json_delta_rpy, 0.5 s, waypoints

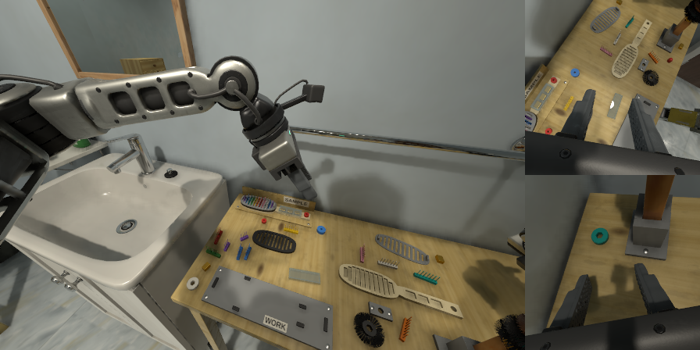R 471 -585 813, 18 -64 -74, -96 -27 0, 52. L 407 -6 1034, 11 -56 -82, -98 -18 0, 41. Base. Camera 126 18 1244, 80 17 -58, 21 -98 0

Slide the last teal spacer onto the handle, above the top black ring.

{"right": {"position": {"x": 7.2, "y": -7.0, "z": -2.4}, "rotation": {"roll": -0.1, "pitch": 0.0, "yaw": 0.2}}, "left": {"position": {"x": -0.3, "y": -0.1, "z": 0.7}}}
